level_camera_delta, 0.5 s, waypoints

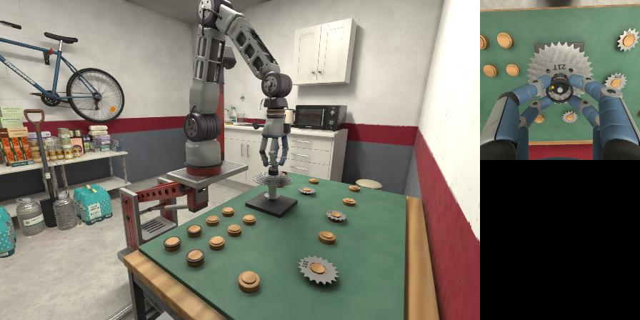R 119 186 718, 1 100 0, 61 0 79, 25, tips 18 -20 147, 18 21 146, -18 21 146, -18 -20 146. Camera 359, 0 24 97, 100 -1 0

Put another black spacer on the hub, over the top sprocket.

R500522501500500500496t500502499i500498499m500497499r500503499
